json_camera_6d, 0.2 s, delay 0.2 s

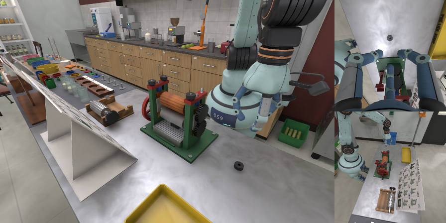R 222 22 408, 2 85 52, -97 14 -19, 39, tips 0 -27 147, 24 14 146, -24 14 146. Base. Camera 424, -1 -85 -52
{"arm": {"position": [0.222, 0.022, 0.408], "rotation": [0.235, 0.505, -0.830, -0.972, 0.139, -0.191], "gripper": 0.039, "thumb": [0.000, -0.027, 0.147], "index": [0.024, 0.014, 0.146], "middle": [-0.024, 0.014, 0.146]}, "base": [0.000, 0.000, 0.000]}

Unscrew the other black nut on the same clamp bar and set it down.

{"arm": {"position": [0.187, -0.045, 0.389], "rotation": [-0.567, 0.446, -0.692, -0.823, -0.287, 0.490], "gripper": 0.039, "thumb": [0.000, -0.027, 0.147], "index": [0.023, 0.013, 0.147], "middle": [-0.025, 0.014, 0.147]}, "base": [0.000, 0.000, 0.000]}
